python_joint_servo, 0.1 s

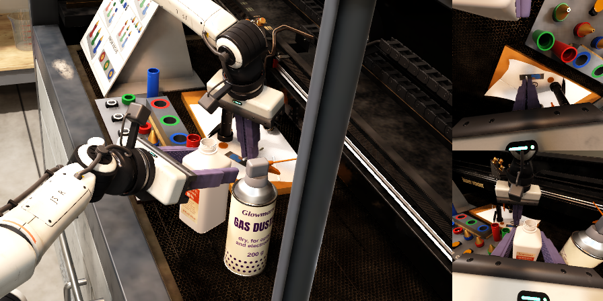R joints 81 33 -99 108 12 -31 -105, 569 63 106, 64 67 -37, 72 -69 0, 60. L joints 100 15 -116 58 -86 78 99, 633 204 40, 16 25 -96, -85 53 0, 2. Torso joints 284. Base. Camera 559 -793 726, 2 82 -57, 100 3 8
right.servo_j([1.412, 0.572, -1.733, 1.884, 0.207, -0.547, -1.827])
right.gripper.move(0.060)
left.servo_j([1.748, 0.264, -2.031, 1.011, -1.498, 1.363, 1.736])
left.gripper.move(0.002)
torso.move(0.284)
base.move(0.000, 0.000, 0.000)

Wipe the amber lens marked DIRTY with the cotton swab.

right.servo_j([1.410, 0.572, -1.732, 1.884, 0.204, -0.545, -1.826])
right.gripper.move(0.048)
left.servo_j([1.745, 0.264, -2.032, 1.011, -1.500, 1.360, 1.736])
left.gripper.move(0.000)
